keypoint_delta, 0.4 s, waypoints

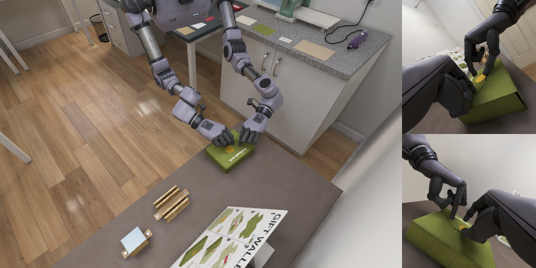R 96 706 514, 55 79 -27, 61 -60 -52, 5, tips 15 32 125, 22 60 126, 5 44 74, -11 40 66, -27 38 60. L 151 717 522, -31 85 -43, 51 53 68, 0, tips 21 -44 80, 20 -47 125, 5 -44 75, -11 -40 66, -27 -37 60. Base. Camera 765, -1 78 63, 100 2 0

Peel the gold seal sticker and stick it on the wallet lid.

R503501498503497498497502503t500501500i500500500m500500499r500500499l500500499 L499503501500499500500500500t501500501i500501500m500500500r500500500l500500500 B500500500
